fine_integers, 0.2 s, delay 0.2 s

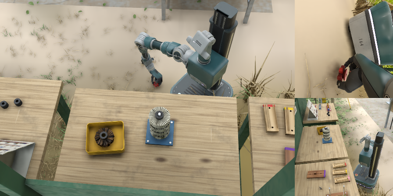R 78 -393 35, 44 18 -88, -41 91 -1, 26, tips 16 18 124, 15 73 125, 7 45 63, -10 42 56, -22 41 51. Base. Camera 1092 597 2329, -33 -36 -87, -68 73 -5
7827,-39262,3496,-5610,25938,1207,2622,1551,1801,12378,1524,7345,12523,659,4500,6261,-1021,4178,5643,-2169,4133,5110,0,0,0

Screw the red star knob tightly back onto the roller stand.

8041,-39463,4217,-6160,28852,398,1107,1706,3882,11940,1799,5059,11929,660,4502,6252,-1008,4331,5567,-2109,4063,5114,9,-10,0
